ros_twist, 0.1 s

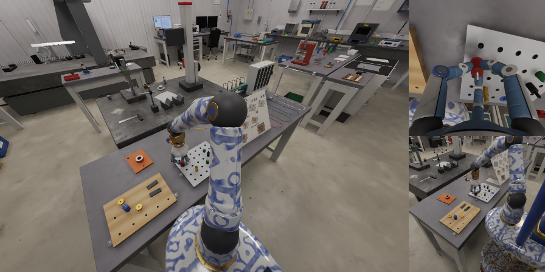R 449 -91 51, 0 -1 -100, -30 -95 1, 17, tips 0 -16 145, 16 5 145, -12 11 145. Base. Camera 5 100 685, 57 -45 -68, -62 -79 0

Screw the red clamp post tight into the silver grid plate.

twist: {linear: {x: 0.000, y: 0.004, z: 0.000}, angular: {x: 0.00, y: 0.00, z: -0.13}}
gripper: {position: 0.026}
thumb: {thumb_x: 0.000, thumb_y: 0.000, thumb_z: 0.000}
index: {index_x: 0.000, index_y: 0.000, index_z: 0.000}
middle: {middle_x: -0.006, middle_y: -0.009, middle_z: -0.005}
cmd_vel: {linear: {x: 0.000, y: 0.000}, angular: {z: 0.00}}
